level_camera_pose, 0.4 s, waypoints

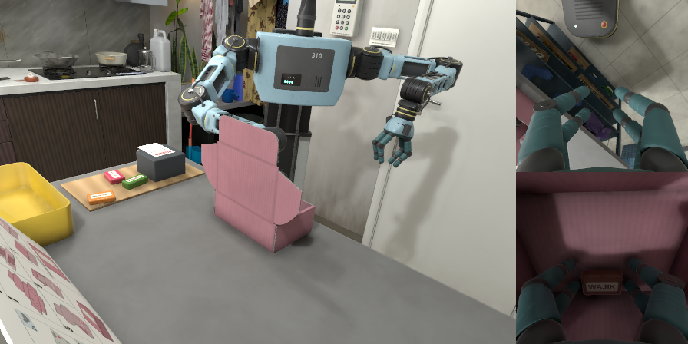R 32 493 796, -8 99 -7, 70 0 -71, 71, tips 18 -44 131, 19 44 131, -19 41 131, -19 -41 131. L 437 373 1013, -20 97 -10, 98 21 5, 33, tips 18 25 131, 19 -25 131, -19 -25 131, -19 24 131. Base. Camera 1334, 3 40 91, 100 -8 0
R508623449492599493570500429071t500500500i500500500m500500500r500500500 L609593503480597490598521505033t500500500i500500500m500500500r500500500 B500500500

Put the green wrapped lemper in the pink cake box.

R508616449492599493570501429071m500503500r500497500 L609593503480597490598521505034m500500501 B500499500
